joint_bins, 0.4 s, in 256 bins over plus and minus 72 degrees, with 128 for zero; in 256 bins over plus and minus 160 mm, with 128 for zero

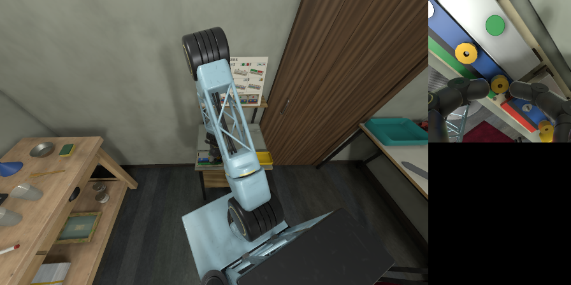R joints -1 42 -11 134 51 2 9, 511 -100 47, 4 -10 -99, 38 -92 11, 24, tips 0 -25 158, 30 116 164, 0 23 161, -30 112 168. Torso joints 611. Camera 9 171 936, 57 -27 -78, -43 -90 0

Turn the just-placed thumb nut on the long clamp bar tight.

148 127 146 131 91 119 93 41 128 128 128 128 130 126 128 128 128 128 134 123 128
